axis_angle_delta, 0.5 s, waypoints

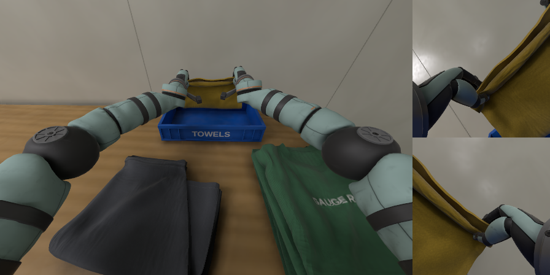R 912 -125 174, 80 -2 -60, 60 -1 80, 5, tips 10 30 104, 18 47 106, 4 48 107. L 904 88 164, 80 -1 -60, -60 1 -80, 4, tips 13 -32 103, 18 -50 106, 3 -49 106. Base. Head 0 18. Camera 289 0 373, 77 0 -64, 0 -100 0

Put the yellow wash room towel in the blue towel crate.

right position: 0.4 0.1 -3.6; rotation: 0.01 1.00 0.01 3.6; gripper: 0.0; thumb: 0.5 2.9 -1.4; index: -0.2 -2.2 -1.1; middle: 0.1 -1.3 -0.7
left position: 0.5 0.1 -3.5; rotation: -0.11 0.99 -0.04 3.8; gripper: 0.0; thumb: 0.3 -2.5 -1.3; index: -0.1 2.1 -1.0; middle: 0.1 1.1 -0.6
base: 0.0 0.0 0.0
